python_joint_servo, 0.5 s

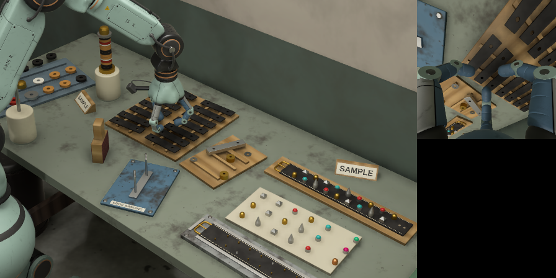R joints 26 16 104 7 51 -41, 404 -202 68, -1 1 -100, 98 18 -1, 42, tips 0 -29 132, 25 15 133, -25 15 133. Torso joints 147. Base. Camera -756 -1236 1133, 65 49 -58, 62 -78 2
arm.servo_j([0.461, 0.276, 1.810, 0.115, 0.891, -0.707])
arm.gripper.move(0.042)
arm.move_thumb(0.000, -0.029, 0.132)
arm.move_index(0.025, 0.015, 0.133)
arm.move_middle(-0.025, 0.015, 0.133)
torso.move(0.147)
base.move(0.000, 0.000, 0.000)

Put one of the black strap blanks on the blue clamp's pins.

arm.servo_j([0.471, 0.294, 1.852, 0.125, 0.832, -0.549])
arm.move_thumb(0.000, -0.028, 0.132)
arm.move_index(0.025, 0.015, 0.132)
arm.move_middle(-0.025, 0.015, 0.132)
